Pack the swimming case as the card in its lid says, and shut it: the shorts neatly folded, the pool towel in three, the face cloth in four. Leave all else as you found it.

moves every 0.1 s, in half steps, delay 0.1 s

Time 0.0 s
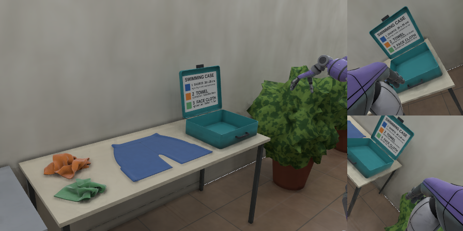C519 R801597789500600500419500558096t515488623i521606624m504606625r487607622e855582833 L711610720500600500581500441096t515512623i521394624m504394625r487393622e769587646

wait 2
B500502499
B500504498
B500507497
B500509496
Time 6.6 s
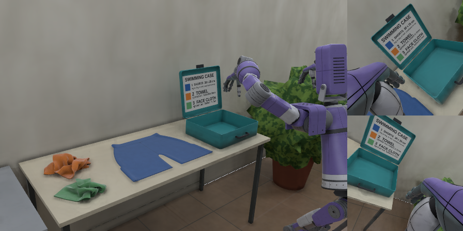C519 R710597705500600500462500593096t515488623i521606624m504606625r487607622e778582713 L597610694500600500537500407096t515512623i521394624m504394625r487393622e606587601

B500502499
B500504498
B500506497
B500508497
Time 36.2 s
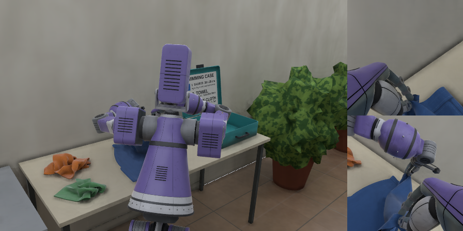C519 R483655665499600501438498578000t517544622i522559625m505560625r488555622e572628644 L429687733499600502562502422000t517455622i525442626m504446624r488450622e409646645

hold
hold
hold
hold
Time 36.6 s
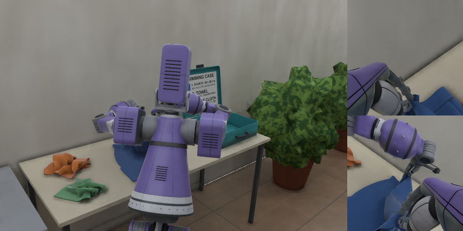C519 R483655665499600501438498578000t517544622i522559625m505560625r488555622e572628644 L429687733499600502562502422000t517455622i525442626m504446624r488450622e409646645

hold
hold
hold
hold
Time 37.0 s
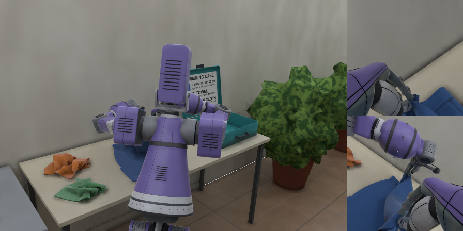C519 R483655665499600501438498578000t517544622i522559625m505560625r488555622e572628644 L429687733499600502562502422000t517455622i525442626m504446624r488450622e409646645

hold
hold
hold
hold
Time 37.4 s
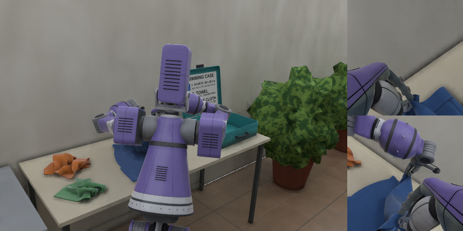C519 R483655665499600501438498578000t517544622i522559625m505560625r488555622e572628644 L429687733499600502562502422000t517455622i525442626m504446624r488450622e409646645

hold
hold
hold
hold
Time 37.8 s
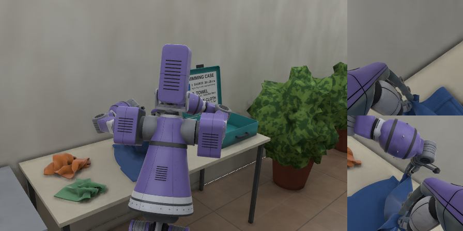C519 R483655665499600501438498578000t517544622i522559625m505560625r488555622e572628644 L429687733499600502562502422000t517455622i525442626m504446624r488450622e409646645

hold
hold
R515500510 L505498503
R530500520 L509498505
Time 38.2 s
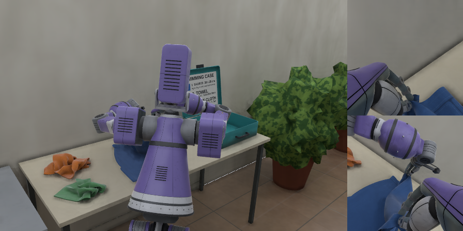C519 R483655665499600501438498578000t517544622i522559625m505560625r488555622e572628644 L429687733499600502562502422000t517455622i525442626m504446624r488450622e409646645

R538500526 L512496506
R536500525 L511496505
R536500525 L511496505
R536500525 L511496505
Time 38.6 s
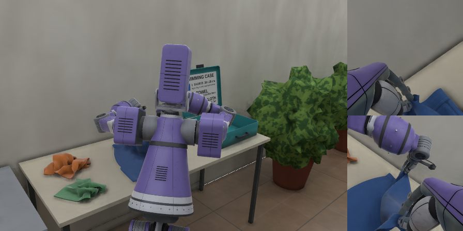C519 R491655670499600501438498578000t517544622i522559625m505560625r488555622e578630642 L431687734499600501562502422000t517455622i525442626m504446624r488450622e411646646

R536500523 L511496505
R536500523 L511498505
R536500525 L511498505
R535500524 L511496505
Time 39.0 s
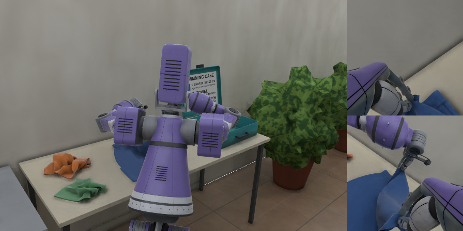C519 R499655676499600501438498578000t517544622i522559625m505560625r488555622e584631639 L434686735499600502562502422000t517455622i525442626m504446624r488450622e413645648

R534502522 L511496505
R530504520 L508496506
R524508515 L504498505
R516510508
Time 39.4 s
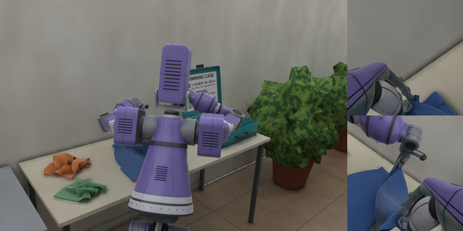C519 R506656680499600501438498578000t517544622i522559625m505560625r488555622e588632637 L436685736499600502562502422000t517455622i525442626m504446624r488450622e415645649

R511514505 L503500499
R506516501
R500520496
R495520493
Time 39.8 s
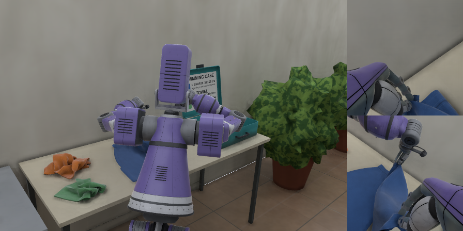C519 R508659681499600501438499578000t517544622i522559625m505560625r488555622e590634635 L436685736499600502562502422000t517455622i525442626m504446624r488450622e416645650

R491520491
R488520487 L497500501
R485516486 L496502500
R481514484e494500504 L495502497
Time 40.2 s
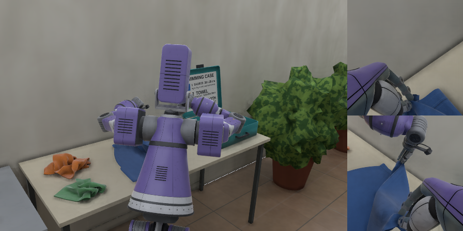C519 R506663679499600501438498578000t517544622i522559625m505560625r488555622e590637635 L436686736499600502562502422000t517455622i525442626m504446624r488450622e416645650

R480512483 L495502497
R480510483 L494502499
R488506489
hold
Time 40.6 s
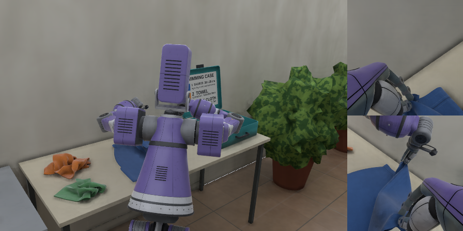C519 R502666675499600501438498578000t517544622i522559625m505560625r488555622e588637636 L435686736499600502562502422000t517455622i525442626m504446624r488450622e415645649

R500500500
hold
hold
hold
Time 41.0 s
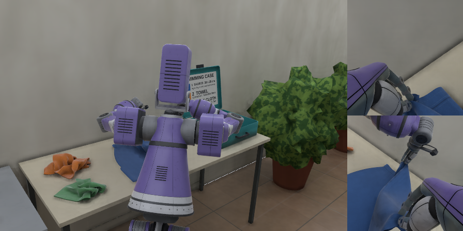C519 R501666675499600501438498578000t517544622i522559625m505560625r488555622e588637636 L435686736499600502562502422000t517455622i525442626m504446624r488450622e415645649

hold
hold
hold
hold
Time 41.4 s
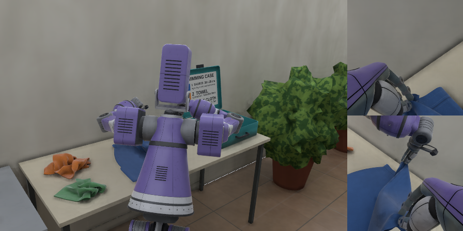C519 R501666675499600501438498578000t517544622i522559625m505560625r488555622e588637636 L435686736499600502562502422000t517455622i525442626m504446624r488450622e415645649

hold
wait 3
R486502488 L496502498501500498500
R472504479 L494502495502500496500
R465504476 L490502493505500496500
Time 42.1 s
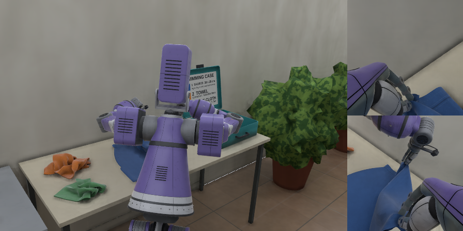C519 R500666674499600501438498578000t517544622i522559625m505560625r488555622e587637637 L434686736500600502562502422000t517455622i525442626m504446624r488450622e414646649

R467502476 L491502495505500496500
R468502475 L493502496505500496500
R468504475 L491502495503500495500
R467506476 L492504494503500495500
